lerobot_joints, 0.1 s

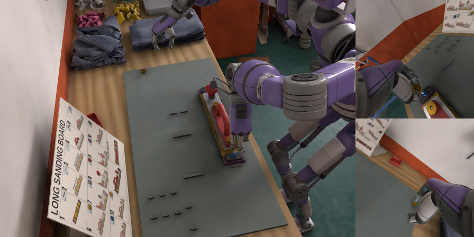R joints 110 71 -76 100 69 -63 32, 570 -351 161, 0 0 -100, 100 0 0, 22, tips 15 21 124, 15 73 125, 6 44 74, -10 40 66. L joints 136 33 -118 122 82 -102 163, 430 179 101, 0 0 -100, -22 -98 0, 17, tips 15 -30 124, 24 -62 125, 5 -62 125, -11 -43 55. Torso joints 400. Base. Camera 695 855 915, -9 -71 -70, -98 19 -7
{"right_j1.pos": 109.7, "right_j2.pos": 70.9, "right_j3.pos": -76.1, "right_j4.pos": 99.9, "right_j5.pos": 69.4, "right_j6.pos": -63.5, "right_j7.pos": 32.0, "right_grip.pos": 23, "right_thumb_x.pos": 15.0, "right_thumb_y.pos": 21.4, "right_thumb_z.pos": 124.3, "right_index_x.pos": 14.9, "right_index_y.pos": 72.9, "right_index_z.pos": 125.4, "right_middle_x.pos": 6.4, "right_middle_y.pos": 43.7, "right_middle_z.pos": 74.0, "right_ring_x.pos": -9.9, "right_ring_y.pos": 40.3, "right_ring_z.pos": 65.6, "left_j1.pos": 135.8, "left_j2.pos": 33.3, "left_j3.pos": -118.4, "left_j4.pos": 122.0, "left_j5.pos": 81.7, "left_j6.pos": -101.9, "left_j7.pos": 163.0, "left_grip.pos": 18, "left_thumb_x.pos": 15.1, "left_thumb_y.pos": -29.6, "left_thumb_z.pos": 123.8, "left_index_x.pos": 24.0, "left_index_y.pos": -61.6, "left_index_z.pos": 125.0, "left_middle_x.pos": 5.3, "left_middle_y.pos": -61.6, "left_middle_z.pos": 125.0, "left_ring_x.pos": -10.8, "left_ring_y.pos": -43.0, "left_ring_z.pos": 55.3, "t1.pos": 399.5, "forward.pos": 0.0, "left.pos": 0.0, "turn_left.pos": 0.0}

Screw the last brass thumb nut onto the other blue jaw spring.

{"right_j1.pos": 109.9, "right_j2.pos": 70.9, "right_j3.pos": -76.0, "right_j4.pos": 100.0, "right_j5.pos": 69.5, "right_j6.pos": -63.7, "right_j7.pos": 32.0, "right_grip.pos": 23, "right_thumb_x.pos": 15.1, "right_thumb_y.pos": 21.5, "right_thumb_z.pos": 124.3, "right_index_x.pos": 14.8, "right_index_y.pos": 72.9, "right_index_z.pos": 125.3, "right_middle_x.pos": 6.4, "right_middle_y.pos": 43.9, "right_middle_z.pos": 74.1, "right_ring_x.pos": -9.9, "right_ring_y.pos": 40.0, "right_ring_z.pos": 65.5, "left_j1.pos": 136.8, "left_j2.pos": 33.1, "left_j3.pos": -118.9, "left_j4.pos": 122.1, "left_j5.pos": 82.4, "left_j6.pos": -101.5, "left_j7.pos": 162.8, "left_grip.pos": 2, "left_thumb_x.pos": 16.7, "left_thumb_y.pos": -44.9, "left_thumb_z.pos": 119.0, "left_index_x.pos": 23.0, "left_index_y.pos": -54.0, "left_index_z.pos": 123.1, "left_middle_x.pos": 5.3, "left_middle_y.pos": -54.1, "left_middle_z.pos": 122.0, "left_ring_x.pos": -10.8, "left_ring_y.pos": -42.6, "left_ring_z.pos": 55.6, "t1.pos": 397.7, "forward.pos": 0.0, "left.pos": -0.1, "turn_left.pos": 0.0}
